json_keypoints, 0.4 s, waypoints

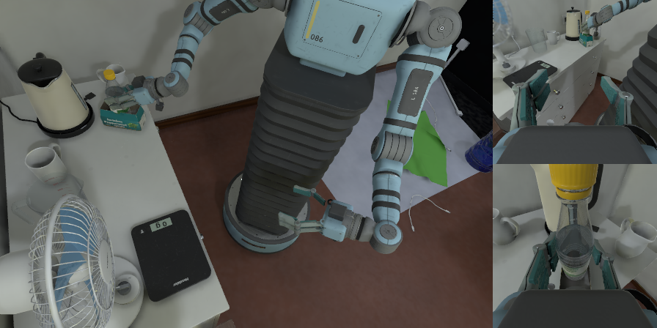R 238 -611 975, 20 -88 -42, -98 -22 0, 53. L 432 36 1031, -15 -95 -27, -99 16 -1, 90. Camera 815 -41 1684, -57 -9 -82, -32 94 12
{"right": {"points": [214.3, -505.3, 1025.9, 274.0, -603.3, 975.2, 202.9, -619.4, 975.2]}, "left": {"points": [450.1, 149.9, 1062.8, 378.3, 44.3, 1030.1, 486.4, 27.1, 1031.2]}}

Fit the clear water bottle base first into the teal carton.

{"right": {"points": [213.6, -504.7, 1018.4, 269.7, -603.6, 967.9, 205.9, -618.1, 967.8]}, "left": {"points": [449.9, 150.5, 1062.8, 378.1, 44.8, 1030.2, 486.2, 27.7, 1031.2]}}
